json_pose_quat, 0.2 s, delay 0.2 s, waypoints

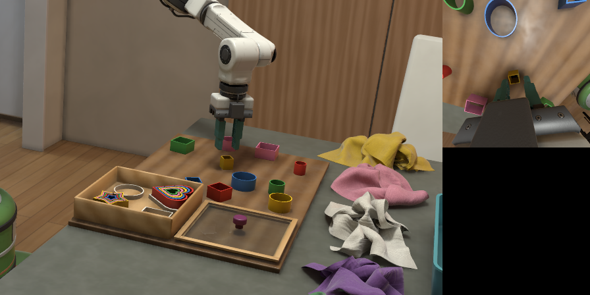R 728 119 78, 0 0 -100, -72 -69 0, 33. Base. Camera 1385 -1466 643, -37 87 -32, 90 42 11
{"arm": {"position": [0.728, 0.119, 0.078], "rotation": [0.000, 0.920, -0.391, 0.000], "gripper": 0.033}, "base": [0.000, 0.000, 0.000]}

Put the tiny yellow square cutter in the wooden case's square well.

{"arm": {"position": [0.730, 0.126, 0.070], "rotation": [0.001, 0.922, -0.386, 0.000]}}
